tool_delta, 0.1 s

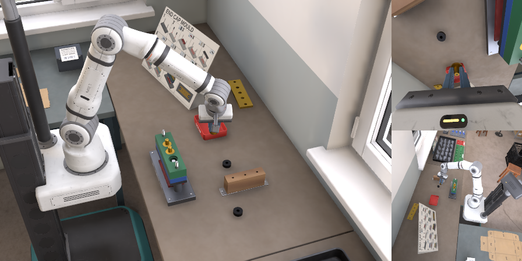R 60 1113 1325, -2 94 35, -100 -1 -5, 13. Base. Camera 2015, 0 65 76, 100 0 0

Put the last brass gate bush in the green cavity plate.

R533534475500500500487 B500500500
